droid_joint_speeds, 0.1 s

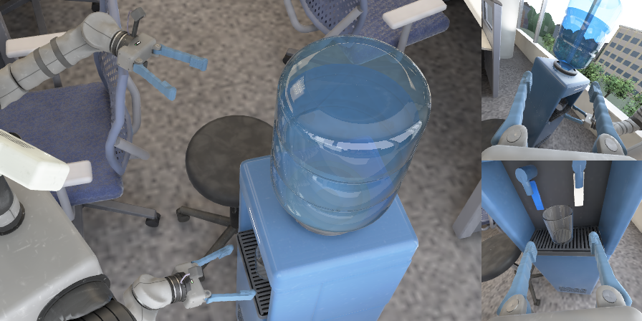R joints -19 10 -41 109 -54 -66 -84, 420 -114 739, 91 -21 -34, -23 -97 0, 115. L joints 13 50 -3 110 -74 65 -62, 522 216 1090, 37 -93 -7, -89 -38 25, 124. Camera -2 -621 2227, 35 43 -83, 79 -62 2

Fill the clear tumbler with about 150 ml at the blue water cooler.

[0.25, -0.12, 0.10, -0.31, 0.07, 0.05, 0.02, 0.16, 0.00, 0.00, 0.00, 0.00, 0.00, 0.00, 0.00, 0.00]
